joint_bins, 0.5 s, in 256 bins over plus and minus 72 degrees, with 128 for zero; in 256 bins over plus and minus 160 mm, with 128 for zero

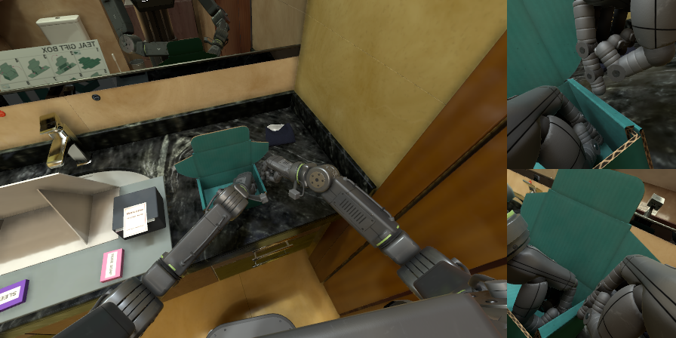R joints 14 34 -28 97 67 -32 -15, 538 -117 79, 22 48 -85, 79 42 45, 0, tips 17 37 67, 16 33 101, 5 37 62, -9 34 56, -18 32 50. L joints 24 4 -50 81 -5 -46 60, 537 -92 18, 17 -40 -90, -98 6 -21, 0, tips 18 -37 68, 14 -41 105, 5 -37 63, -8 -34 56, -19 -33 50. Torso joints 794. Base. Head -10 51. Camera 128 -15 638, 62 -11 -78, -17 -98 0

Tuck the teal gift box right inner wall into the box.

134 126 124 132 110 115 138 0 128 128 128 126 133 130 128 128 128 128 128 128 128 128 128 128 128 128 127 128 129 128 0 128 128 128 128 127 128 128 128 128 128 128 128 128 128 128 128 128 128 128 128 128
